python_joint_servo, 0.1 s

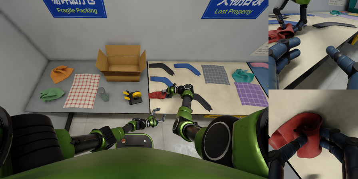R joints 26 11 65 57 -86 76, 523 -290 830, 11 27 -96, -37 -88 -30, 20, tips 0 -19 145, 12 18 147, -12 18 147. L joints -54 6 39 134 -50 -56, 350 -233 845, 67 -74 -9, -74 -67 0, 46, tips 0 32 145, 12 -31 147, -12 -31 146. Torso joints 760. Base. Head 0 62. Camera 97 -2 1747, 47 0 -88, 0 -100 0
right.servo_j([0.457, 0.200, 1.128, 1.000, -1.492, 1.331])
right.gripper.move(0.020)
right.move_thumb(0.000, -0.019, 0.145)
right.move_index(0.012, 0.018, 0.147)
right.move_middle(-0.012, 0.018, 0.147)
left.servo_j([-0.951, 0.113, 0.675, 2.345, -0.878, -0.986])
left.gripper.move(0.046)
left.move_thumb(0.000, 0.032, 0.145)
left.move_index(0.012, -0.031, 0.147)
left.move_middle(-0.012, -0.031, 0.146)
torso.move(0.760)
base.move(0.000, 0.000, 0.000)
head.move(0.000, 1.084)

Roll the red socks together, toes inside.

right.servo_j([0.426, 0.196, 1.160, 0.955, -1.488, 1.368])
right.gripper.move(0.011)
right.move_thumb(0.000, -0.014, 0.145)
right.move_index(0.012, 0.013, 0.147)
right.move_middle(-0.012, 0.013, 0.147)
left.gripper.move(0.047)
head.move(0.003, 1.083)
